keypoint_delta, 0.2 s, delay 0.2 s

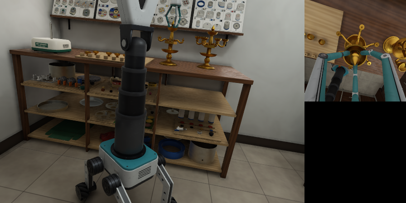R 152 -70 1569, 0 100 0, 92 0 -40, 41, tips 0 -27 200, 23 13 199, -23 14 200. Base. Camera 1016, 3 33 94, 100 -10 0

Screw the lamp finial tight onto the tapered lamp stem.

R500500499507500442494500561t500500500i499500500m500500500 B500500500
